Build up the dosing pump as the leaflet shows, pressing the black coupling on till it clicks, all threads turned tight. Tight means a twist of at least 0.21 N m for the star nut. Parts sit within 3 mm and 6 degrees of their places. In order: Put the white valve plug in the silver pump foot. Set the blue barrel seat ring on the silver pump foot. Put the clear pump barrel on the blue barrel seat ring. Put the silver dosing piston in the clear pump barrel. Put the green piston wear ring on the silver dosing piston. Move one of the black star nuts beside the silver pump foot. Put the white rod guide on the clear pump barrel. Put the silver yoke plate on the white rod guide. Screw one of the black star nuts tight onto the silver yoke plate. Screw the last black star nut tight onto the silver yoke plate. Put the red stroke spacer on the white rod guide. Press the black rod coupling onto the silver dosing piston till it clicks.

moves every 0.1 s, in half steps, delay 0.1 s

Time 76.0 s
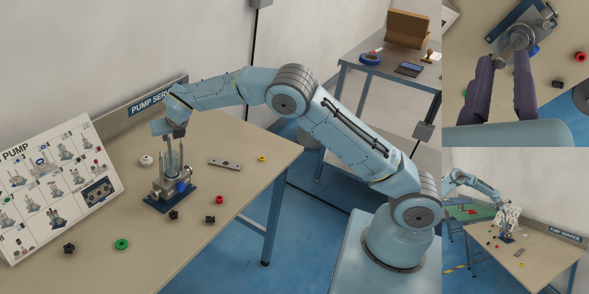C536 R469679505482589542592500539021e543603446

R476450458497492497500
R463468437494490496500
R453490422494488496500
R451516418494488496500
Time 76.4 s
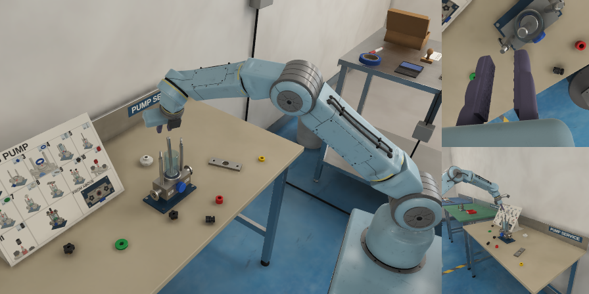C536 R464668497482591538590500544021e544601443

R455534423494488496534
R463558435494486496500
R469578446494486496500
R471588451495488498500
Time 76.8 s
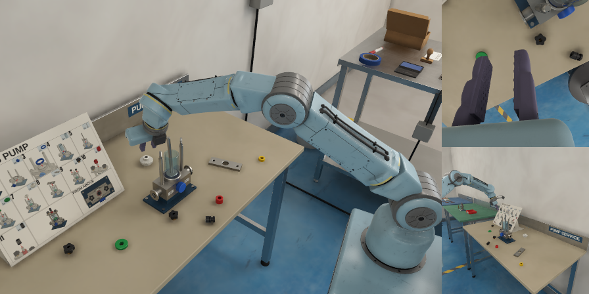C536 R455675480481593532585499553028e538607438

R472590453495488498500
R474592452494488496500
R474594452494488496500
R474594452494488496500
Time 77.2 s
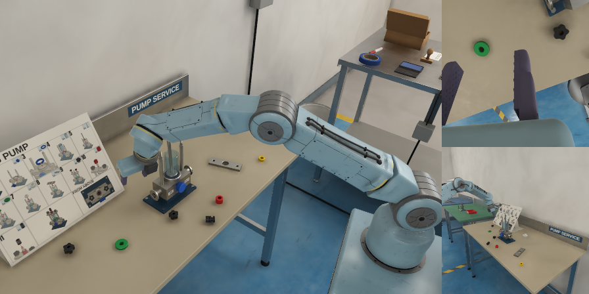C536 R449694470481594527580499560055e532618436

R474592452495488498500e471570486
R474592452495486498500e471576486
R474590452495486498500e475580491
R476584458495488498500e478582494
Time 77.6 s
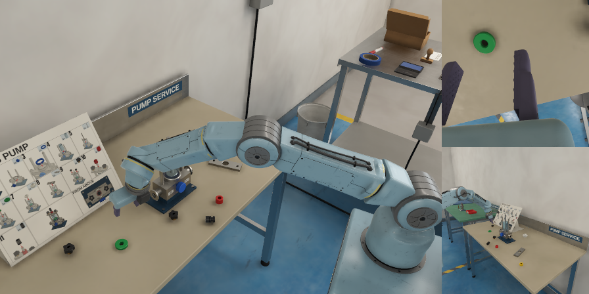C536 R443714459481596521573499568055e526633434

R479576463495490498500
R485556474
R492536486497496499500
R497514493
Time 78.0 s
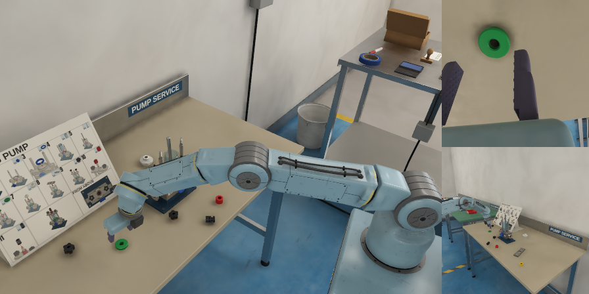C536 R439730452482597517569500573055e522650433

hold
R500500500
hold
R498502501
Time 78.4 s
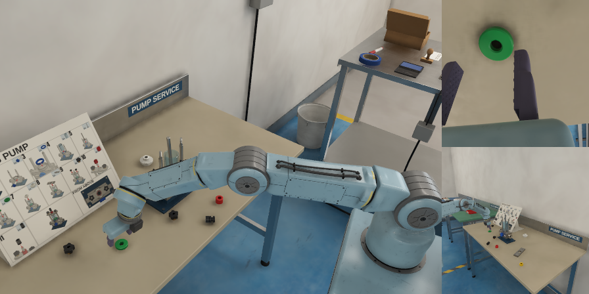C536 R438732451482597516568500574055e522652433

R496510502
R494520502
R495530504
R494532502
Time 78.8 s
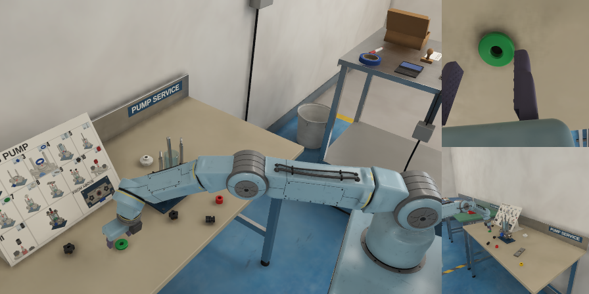C536 R437735451482597516568500574055e522655433

R496526502
R498514501500500500473
R498504501
R497502499
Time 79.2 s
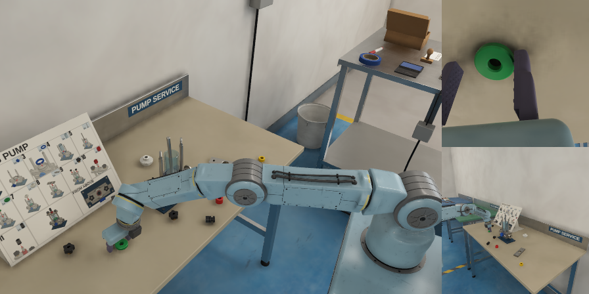C536 R437740451482597516568500574053e522662434

hold
hold
hold
hold
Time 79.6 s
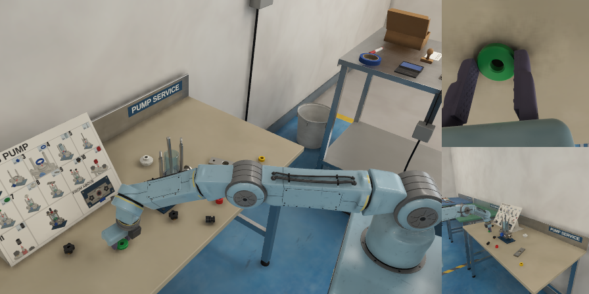C536 R436740451482597516568500574037e522663434

hold
R503490501
R506478504500502500500
R510456513500506500500
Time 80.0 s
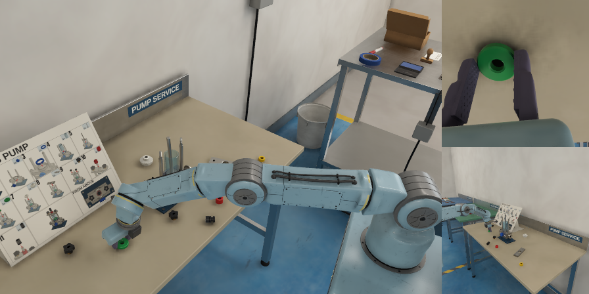C536 R437739452482597516568500573036e522662434

R514440523500510500500
R523424536500514500500
R530418546500518500500
R533416549500520500500
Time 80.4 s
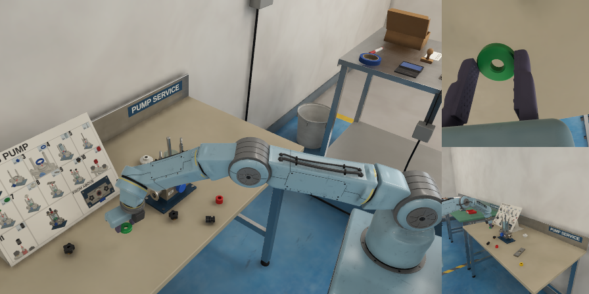C536 R441725458483597518574501568036e523647435

R534416551501522497500
R534418551501522497500
R532418552500522500500
R534416551500522500500e523440510
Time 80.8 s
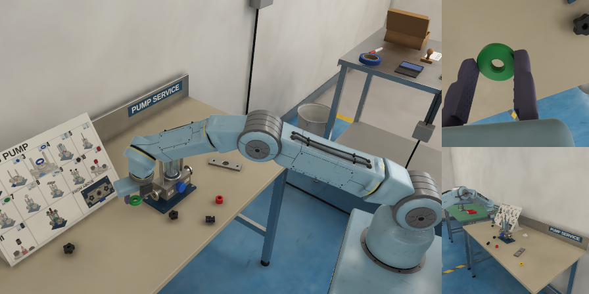C536 R448707469487597520584500555036e527630439

R534414551500522500500
R534416551500522500500
R535418553499522498500
R534418551499520498500
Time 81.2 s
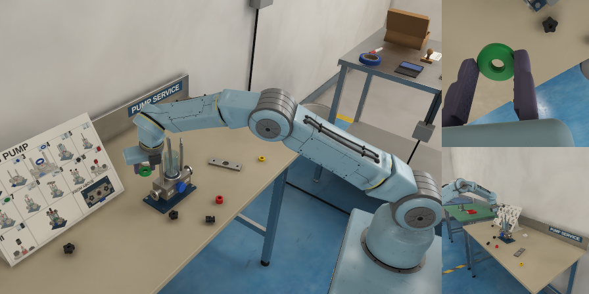C536 R455689480490597522592501540036e533617442

R532418552502520499500
R535426555500522500500
R539438558500522500500
R540460561500520500500
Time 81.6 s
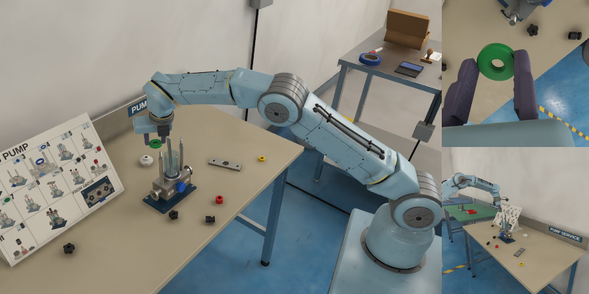C536 R463672492494597523597501525036e538610446

R539480558500516500500
R529498544499512498500
R518504527
R506504510502502499500
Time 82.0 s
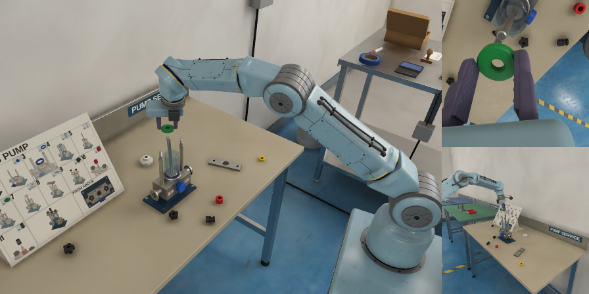C536 R470668502497597523599500514036e542607451

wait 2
R500500500
hold
R498506501
R497514503
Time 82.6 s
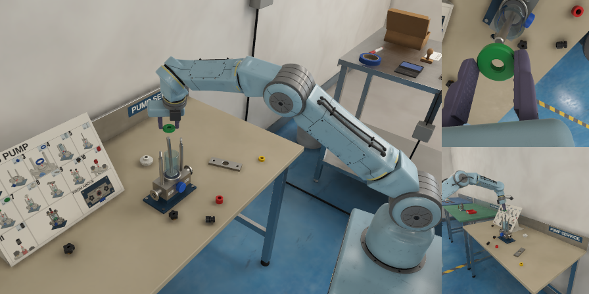C536 R471669503497597524599500513036e542607452

R496524506501500497500
R497530508500500496500
R498530505
R499524503
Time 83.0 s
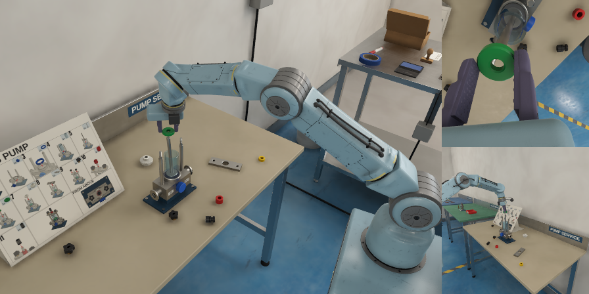C536 R470672504498597524599499513036e541610453

R501520502
R499518503
R500512500
R502508499
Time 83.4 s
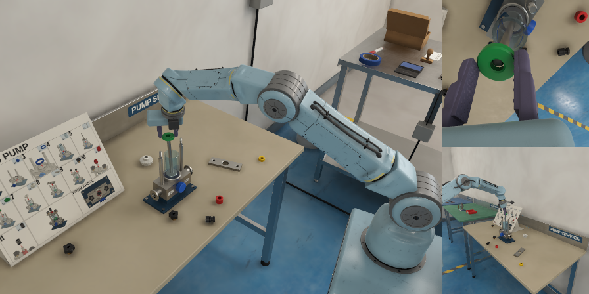C536 R470678505499597524599498513036e540612453

R500504500502500499500
Re494504492
hold
hold
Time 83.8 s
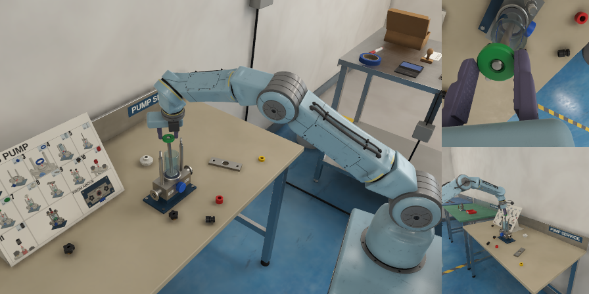C536 R470679505499597525599497513036e539612453

R502508499498500501500
R504518500
R507532501499500503500
R509542501
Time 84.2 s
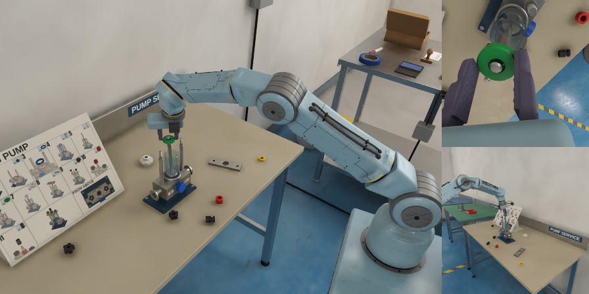C536 R470680505499597524599498513036e539613453

R507546501499500503500
R503544501499500503500
R502536499
R502526499
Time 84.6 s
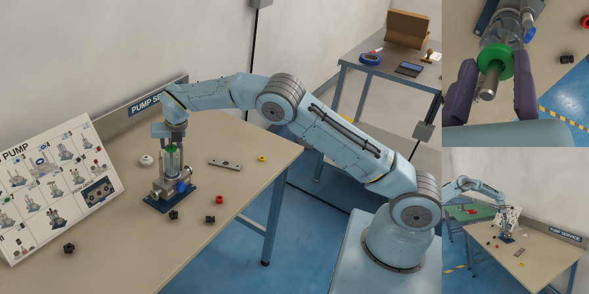C536 R472690505497597524599500513036e539614454

R500516500
R500508500
hold
R502500499500500500511
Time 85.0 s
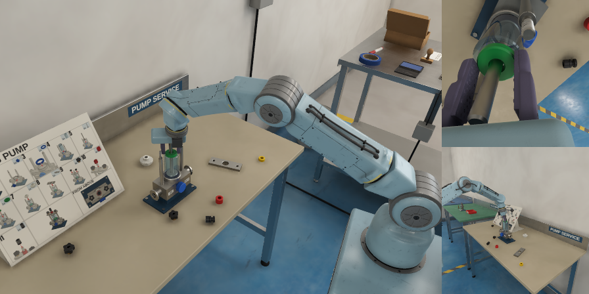C536 R472694505497597524599500513036e538615454

R503500501500502496500
R503498501501502493500
hold
R502500499
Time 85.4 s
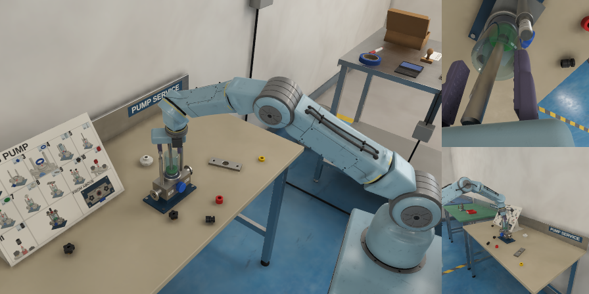C536 R472694505500597524599497512048e537616454

hold
hold
R500492500
R502480499
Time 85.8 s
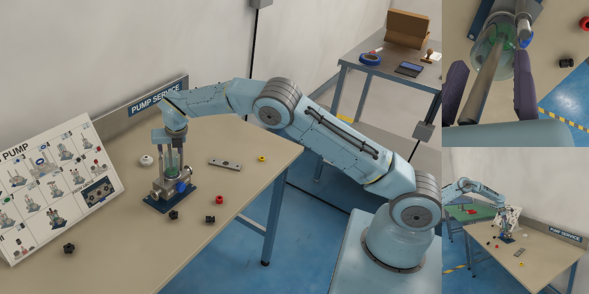C536 R472694505500597524599497512048e537616454

R503456501
R500436500
R491428495503496501500
R478436483506490504500
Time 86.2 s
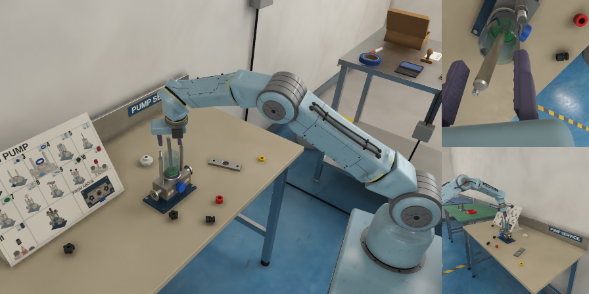C536 R472683505500597524599497513048e539612453

R458456465512482513500
R438476450518472518500
R428490441523468519500
R421496435524464521500e489494442
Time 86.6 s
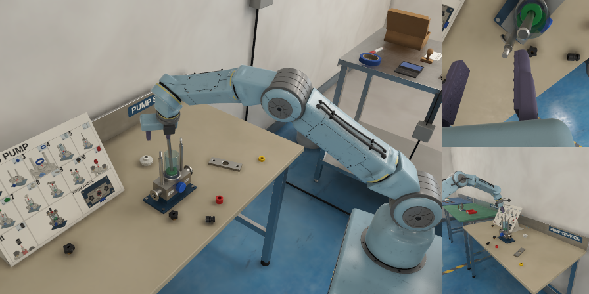C536 R462675497486593533596504529048e540607447

R418498432524462522500
R420498431525464524500
R420502431525464524500
R420506431522464523500
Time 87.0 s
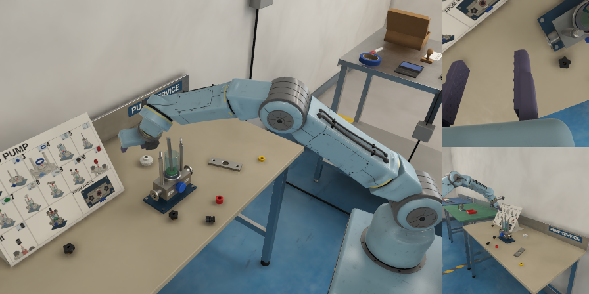C536 R445675482461582542583512555048e538607435

R420508431524464522500
R422508432524464522500
R421508429524462522500
R422506432525462524500
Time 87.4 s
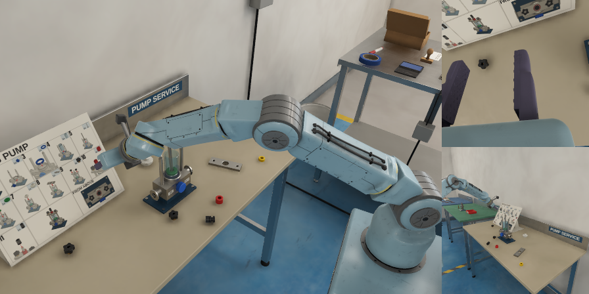C536 R428676467437566541563512577048e533613426

R422508431525462524500
R421508429522464523500
R424508432522466521500
R433508441518472518500
